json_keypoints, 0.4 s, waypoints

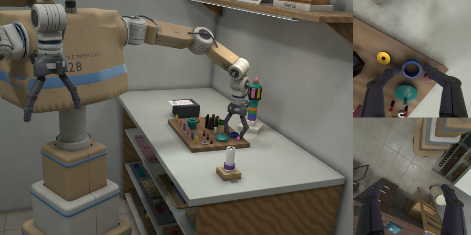R 312 -264 354, 0 0 -100, 0 100 0, 126, tips 0 -74 146, 0 74 147. L 303 649 38, 0 0 -100, 100 0 0, 50, tips 0 33 146, 0 -33 147. Base. Camera 1197 -804 701, -61 72 -34, 75 66 5
{"right": {"points": [312.8, -263.6, 474.2, 312.4, -336.7, 354.3, 312.5, -190.6, 354.2], "thumb": [0.0, -74.4, 146.1], "index": [0.0, 73.6, 146.7]}, "left": {"points": [302.6, 648.6, 157.6, 337.7, 648.9, 37.6, 267.8, 648.8, 37.5], "thumb": [0.0, 33.4, 146.0], "index": [0.0, -33.1, 146.8]}, "base": [0.0, 0.0, 0.000]}

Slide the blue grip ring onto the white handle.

{"right": {"points": [312.7, -263.6, 474.3, 312.4, -336.7, 354.3, 312.5, -190.6, 354.3]}, "left": {"points": [302.5, 648.7, 157.6, 330.2, 648.9, 37.6, 275.0, 648.8, 37.5], "thumb": [0.0, 24.9, 146.1], "index": [0.0, -25.1, 146.8]}, "base": [0.2, -0.1, 0.000]}
